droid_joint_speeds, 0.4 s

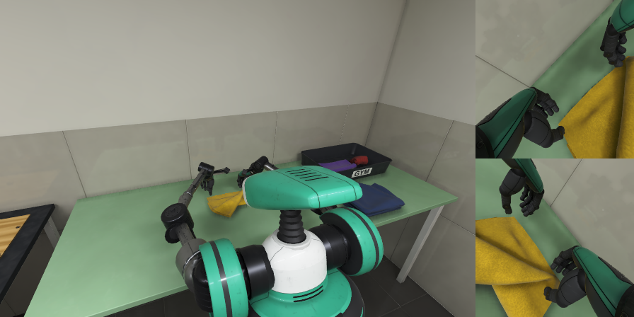R joints 85 24 -54 68 55 -71 11, 718 -112 54, -1 0 -100, 92 38 -1, 37, tips 15 20 124, 21 73 125, 4 73 125, -13 74 122, -28 75 109. L joints 99 17 -75 54 62 -65 27, 748 80 55, -3 1 -100, -98 19 3, 30, tips 15 -25 124, 21 -69 125, 4 -70 125, -13 -70 122, -28 -72 109. Torso joints 143. Base. Camera -271 288 774, 84 -30 -45, -34 -94 1

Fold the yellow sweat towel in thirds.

[-0.09, 0.01, 0.02, -0.03, 0.10, 0.11, -0.27, 0.61, 0.000, 0.000, 0.000, 0.000, 0.000, 0.000, 0.000, 0.000, 0.000, 0.000, 0.000, 0.000, 0.000, 0.000, 0.000, 0.00, 0.00, 0.00, 0.00, 0.00, 0.00, 0.00, 0.69, 0.000, 0.000, 0.000, 0.000, 0.000, 0.000, 0.000, 0.000, 0.000, 0.000, 0.000, 0.000, 0.000, 0.000, 0.000, 0.000, 0.000, 0.000, 0.000]
